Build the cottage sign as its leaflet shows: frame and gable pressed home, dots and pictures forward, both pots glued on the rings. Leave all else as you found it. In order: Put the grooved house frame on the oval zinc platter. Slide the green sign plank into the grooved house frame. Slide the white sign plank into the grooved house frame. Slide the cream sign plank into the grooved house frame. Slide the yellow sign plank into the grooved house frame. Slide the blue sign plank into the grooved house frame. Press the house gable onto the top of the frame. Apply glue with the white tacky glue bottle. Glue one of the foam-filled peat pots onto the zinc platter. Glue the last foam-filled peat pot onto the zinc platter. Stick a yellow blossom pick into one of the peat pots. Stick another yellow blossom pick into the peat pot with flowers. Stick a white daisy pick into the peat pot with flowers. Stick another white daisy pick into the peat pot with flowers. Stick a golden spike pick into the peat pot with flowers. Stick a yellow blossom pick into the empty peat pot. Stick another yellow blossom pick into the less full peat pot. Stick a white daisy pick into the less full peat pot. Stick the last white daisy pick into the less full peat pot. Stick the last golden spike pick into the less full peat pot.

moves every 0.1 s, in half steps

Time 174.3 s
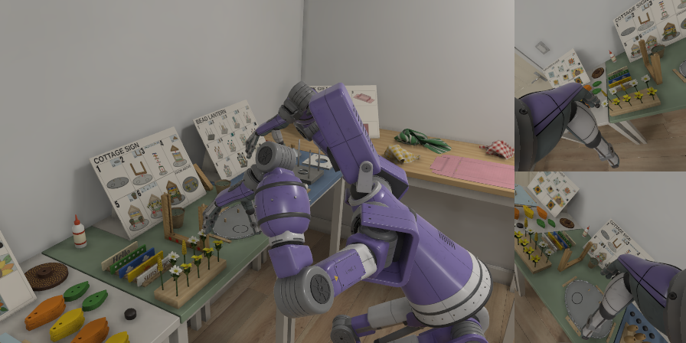C523 R508632587500600500402500520096t515488623i521606624m504606625r487607622e549624644 L486643492500600500598500479096t515512623i521394624m504394625r487393622e524649438

hold
hold
Li501500500r500511501
Li502500500m501500500r500542494
Li502500500m502500500r502563467
Lr503549448
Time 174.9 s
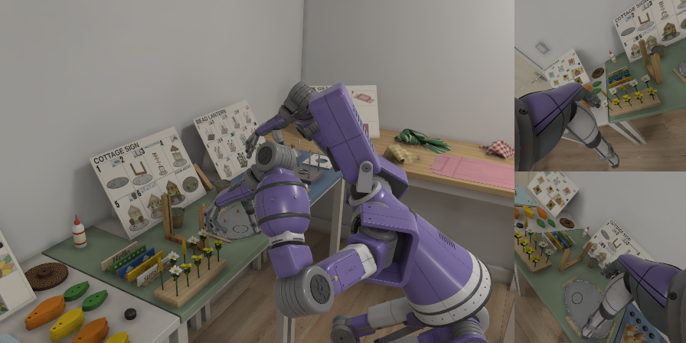C523 R508632587500600500402500520096t515488623i521606624m504606625r487607622e549624644 L486643492500600500598500479096t515512623i523395624m505394625r488451601e524649438

Lr502522457
Lr501503478
Lr500500492
hold
R500498500 L500498500
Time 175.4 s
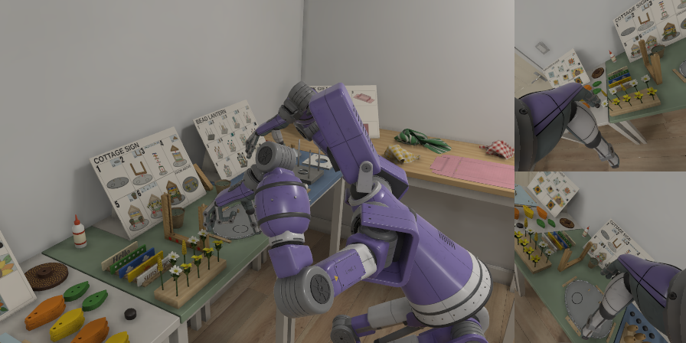C523 R508632587500600500402500520096t515488623i521606624m504606625r487607622e549624644 L486643492500600500598500479096t515512623i523394624m506394625r490460566e524649438

R502490500e502492500 L502490500e502492500
R502482500e504482500 L502482500e504482500
R502474500e504476498 L502474500e504474500
R500468500e504470498 L500468500e504470502
R500460500e506462497 L500460500e504462502
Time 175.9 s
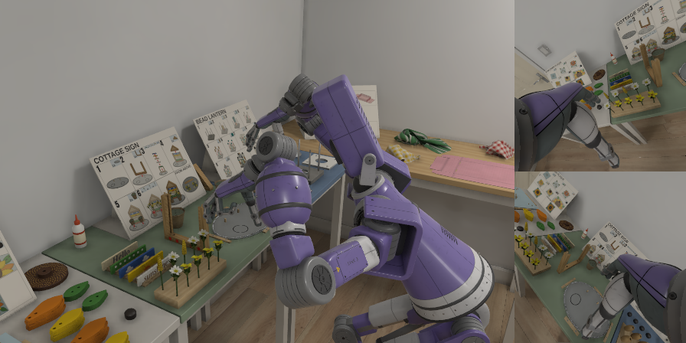C523 R509625586500600500402500520096t515488623i521606624m504606625r487607622e549618643 L486636492500600500598500479096t515512623i523394624m506394625r490460566e524644438

R502452500500500502500e506458495 L500452500500500502500e504456504
R502450500e503458494 L500448500e499456508
R500448500e505456493 L500448500e499454508
R498454500e506458495 L500456500e502458504
R500462500e504462496 L500460500e504460502
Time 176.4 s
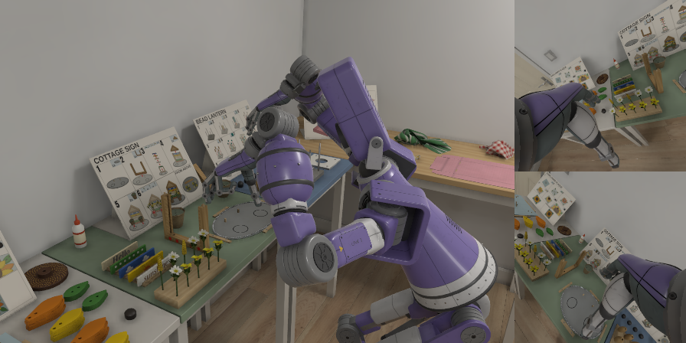C523 R509612586499600500402499520096t515488623i521606624m504606625r487607622e551607642 L486623492499600500598501479096t515512623i523394624m506394625r490460566e524632439

R500460500e504462496 L500458500e504458502
R500462500e504464498 L500464500e504464502
R500460500e504462498 L500462500e504462502
R500456498e504460496 L500456500e504458502
R500458500e504462496 L500458500e502460502
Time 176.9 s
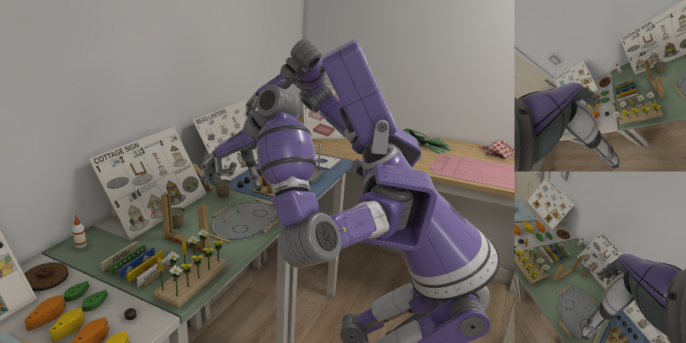C523 R509600586499600500402499520096t515488623i521606624m504606625r487607622e552596640 L486611492499600500598501479096t515512623i523394624m506394625r490460566e525620440

R500462500e504464498 L500462500e502464502
R500458500e504460498 L500458500e502460502
R500454500e506458497 L500454500e502456504
R500456500e506458497 L500454500e502458502
R500462500e506462497 L502460500e504460502
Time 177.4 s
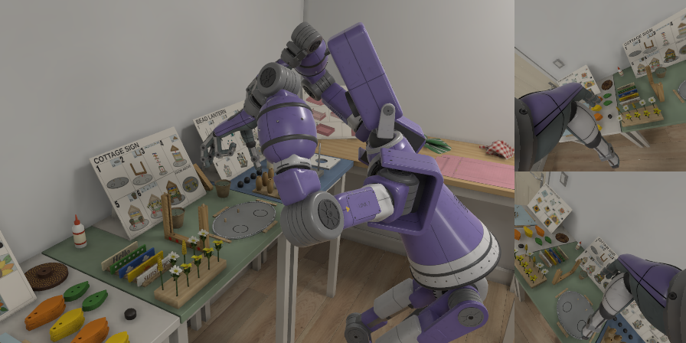C523 R509589586499600500402499520096t515488623i521606624m504606625r487607622e553585640 L486599492499600500598501479096t515512623i523394624m506394625r490460566e526609441

R500460500e504464498 L500462500e504462502
R502462500e504464498 L500464500e504466502
R502458500500500502500e508458497 L500456500500500502500e504460502
R500460500e508460499 L502458500e504462502
R500458500e508458499 L502458500e506460501
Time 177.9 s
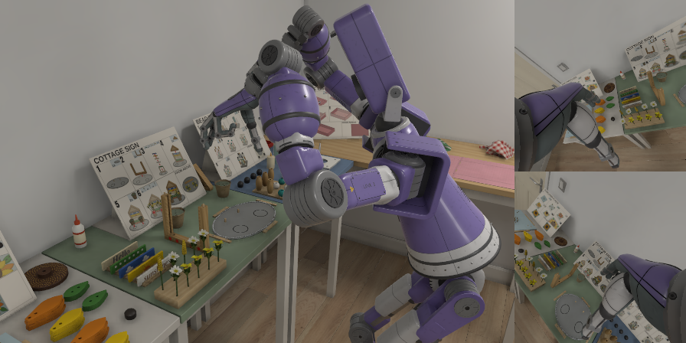C523 R509578586498600500402498520096t515488623i521606624m504606625r487607622e555575639 L486588492498600500598502479096t515512623i523394624m506394625r490460566e527599441

R502456500e510454497 L500456500e506456501
R502454500e512454497 L500454500e506456503
R502458500e512456497 L502458500e508458501
R500460500e514458497 L502460500e512458501
R500462500e514460497 L500462500e512462501
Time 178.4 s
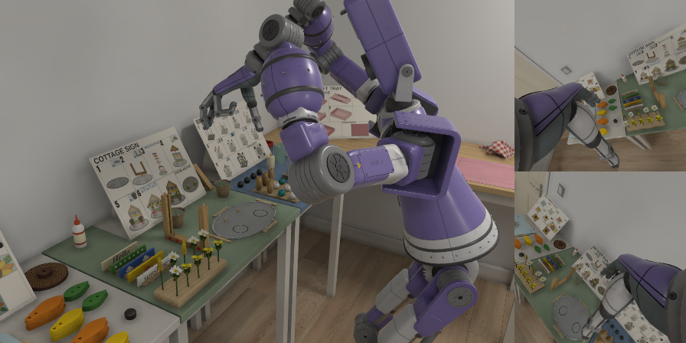C523 R509566586499600500402498520096t515488623i521606624m504606625r487607622e558562638 L487577492498600500598502479096t515512623i523394624m506394625r490460566e529587442

R500458500e516456496 L500460500e512458503
R500458500e520454496 L500458500e516456502
R498468500e522458496 L498466500e518460500
R496478500e522466498 L498478500e518468500
R496486502500500498500e516478496 L496486500500500498500e512480503
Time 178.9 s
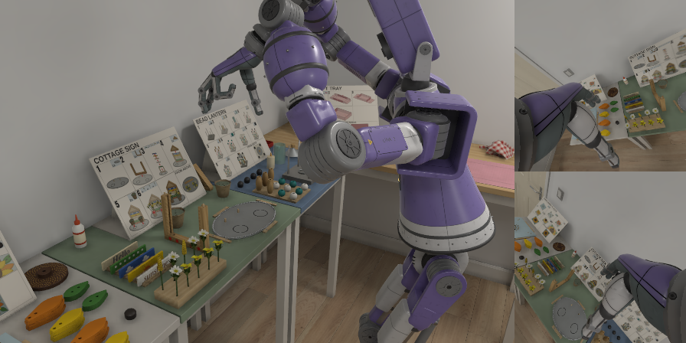C523 R509557586499600500402499520096t515488623i521606624m504606625r487607622e563551637 L486568492499600500598501479096t515512623i523394624m506394625r490460566e533576442

R496492502e508490497 L496494500e505492506
R494502501500500498500 L496502502500500498500e497500508
L498500500
hold
R504496500
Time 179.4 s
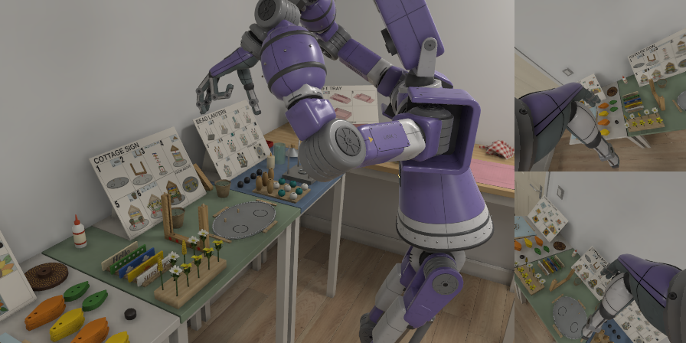C523 R508557586500600500402500520096t515488623i521606624m504606625r487607622e564550636 L485568492500600500598500479096t515512623i523394624m506394625r490460566e534575443

L502496500
B500500499
B502503492
B505509480
B508515467
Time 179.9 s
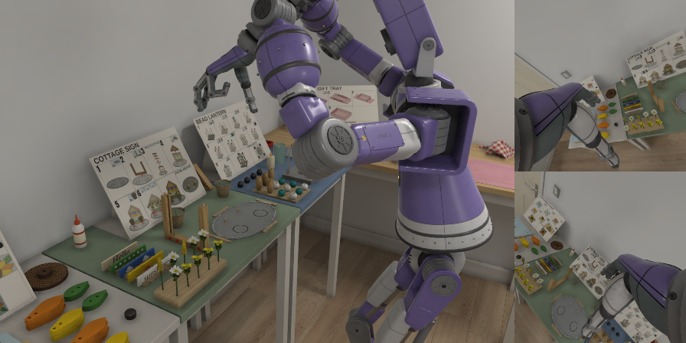C523 R509557589500600500403500524096t515488623i521606624m504606625r487607622e565550636 L482568496500600500597500475096t515512623i523394624m506394625r490460566e530575444

B512521454
B515525444
B517529435
B518531429
B519531427
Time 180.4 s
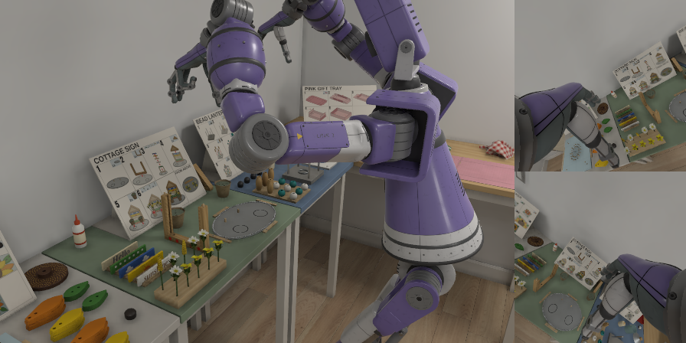C523 R511557599500600500411500546096t515488623i521606624m504606625r487607622e576550633 L463568514500600500589500453096t515512623i523394624m506394625r490460566e500575452

B520532425
B519531428
B518530431
B517527437
B514524446
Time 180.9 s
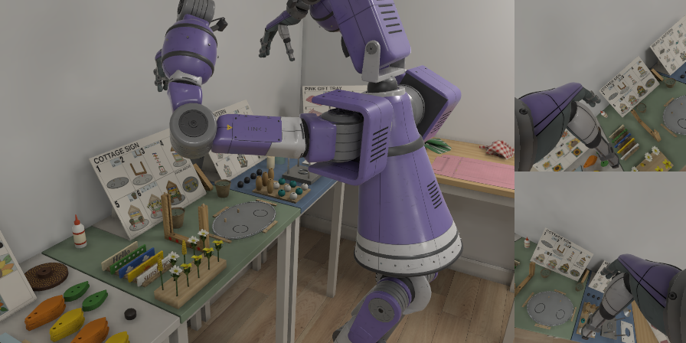C523 R516557609500600500426500567096t515488623i521606624m504606625r487607622e588550625 L448568540500600500573500432096t515512623i523394624m506394625r490460566e467575472

B511519457
B508513469
B504507482
hold
hold
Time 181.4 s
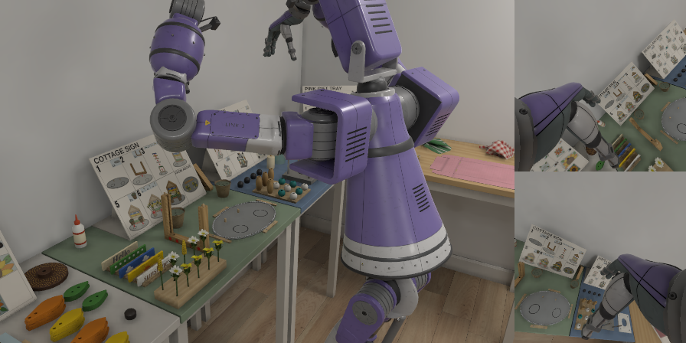C523 R518557613500600500432500573096t515488623i521606624m504606625r487607622e593550621 L445568549500600500568500426096t515512623i523394624m506394625r490460566e456575481

hold
hold
hold
R517500506e524496501 L495528525500512500500t500496501i500507501m500504500e501502490
R539500510e549490503 L493556549500524500500t500490501i500513501m500510500e500506484
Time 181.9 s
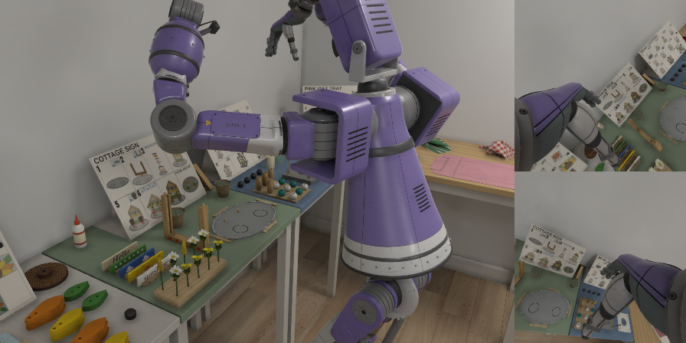C523 R521557613500600500432500573096t515488623i521606624m504606625r487607622e594550622 L444572552500600500563500423096t515510624i523399625m506396625r490460566e457575480

R552498515e564488499 L492576559500532500500t500489501i501514501m500512500e499520490
R558500516e574486496 L492590557500536500500t500487500i501511500m500512500
R564498517e580490494 L493598545502538500500t500488500i500511500m500512500
R568500519 L495606533502536500500t500488500i500511500m500512500
R575500520 L496612523502538500500t500487500i500511500m500512500
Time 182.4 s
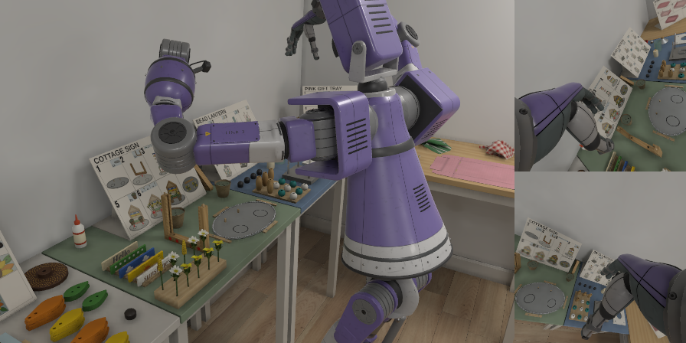C523 R538557618500600500432500573096t515488623i521606624m504606625r487607622e614548621 L443598565500600500534500406057t515490624i524419626m506417625r490460566e457585478

R579498522 L498608516502538500500t500489500i500505500m500512500
R581500524 L497608512500534500500t500497500i500505500m500505500
R583500525 L499612510500534500500t500498500m500504500
R583500523 L499608508500536500500t500501500i500501500m500501500
R583500523 L499610508500536500500t500491499i499504499m500505499r500499499
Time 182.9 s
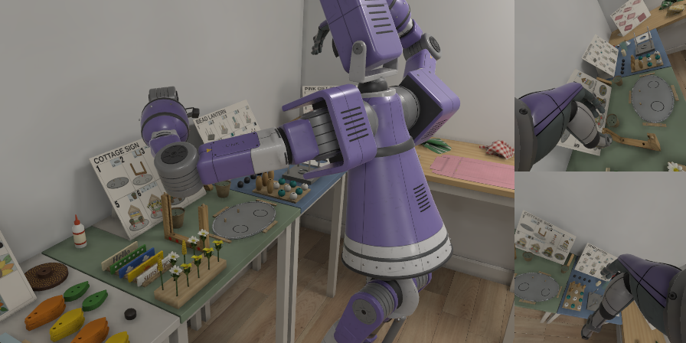C523 R560557625500600500432500573096t515488623i521606624m504606625r487607622e632556620 L442628568500600499500499400042t515483624i524426626m506426625r490460566e459598475

R583500523 L499610508500536500500t500498500i500501500m500501500r500499500
R581500524 L499610508500536500500t500495499i500503499m500503499
R575500522 L499610508502534500500t500502500i500499500m500498500
R571500521 L499610508502534500500
R566500519 L499610508500536502500
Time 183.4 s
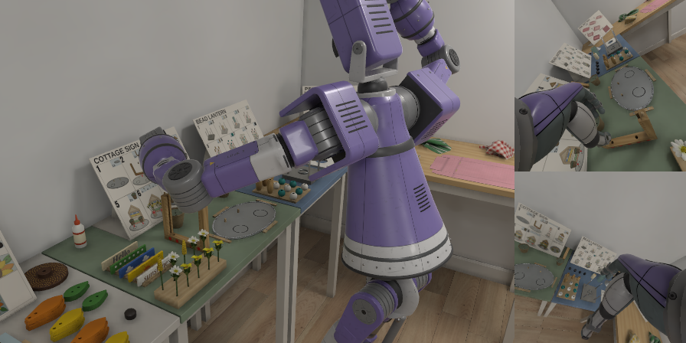C523 R581558631500600500432500573096t515488623i521606624m504606625r487607622e646564615 L442658570501600500467500405038t515480624i523427625m506426625r490459566e462610481

R560498516 L499606508500536502500
R552500515 L499590506500530502500
R543500512 L498572504500522500500
R525500507 L498538502500512502500
L500510502500504502500
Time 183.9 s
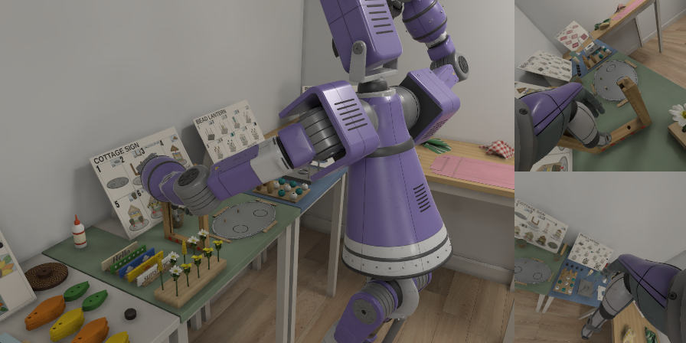C523 R592557634500600500432500573096t515488623i521606624m504606625r487607622e653569612 L442677571500600500448500414039t515480624i523427625m506426625r490459566e466618492

L500500500
hold
L500502500
L502520500
L502542502
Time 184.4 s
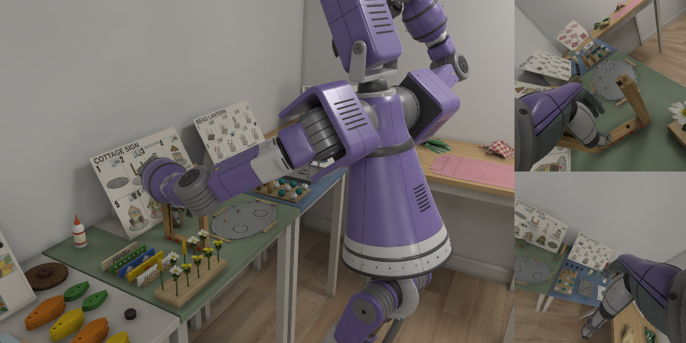C523 R592558634500600500432500573096t515488623i521606624m504606625r487607622e653569612 L442680571500600500449500414039t515480624i523427625m506426625r490459566e466619492

R500500500 L502560502498502500500
R502500500 L500568500
R502500502 L500570500500500500500
R502500502 L500564500
R502500500 L500548500
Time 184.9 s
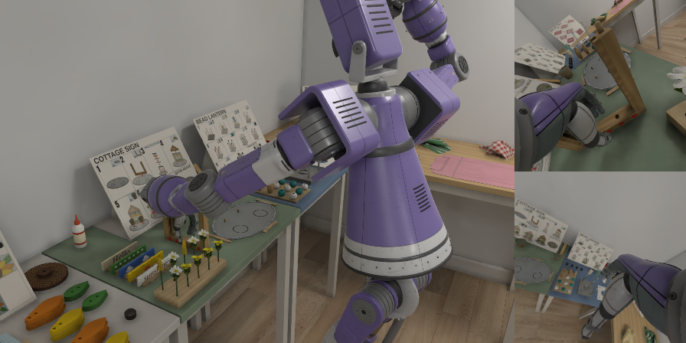C523 R592558634500600500432500573096t515488623i521606624m504606625r487607622e653569612 L442697571501600499448500415039t515480624i523427625m506426625r490459566e471624500

R502500500 L500532500
L500516500
hold
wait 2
Lt501494500i498507500m498508500
Lt501486501i498507501m498507502
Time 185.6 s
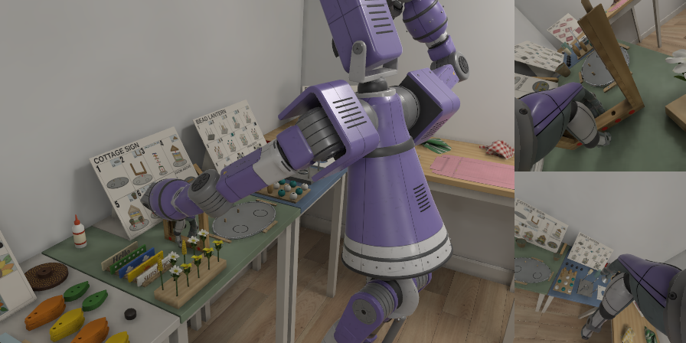C523 R593558634500600500432500573096t515488623i521606624m504606625r487607622e653569611 L442700571500600499448500415036t515479624i523428625m505428625r490459566e472625503

Li499507501m499508502
Li499508500m500509500
Lt501494499i499509499m500509498
Lt501490497i499510498m500512496
Lt501486496i499512498
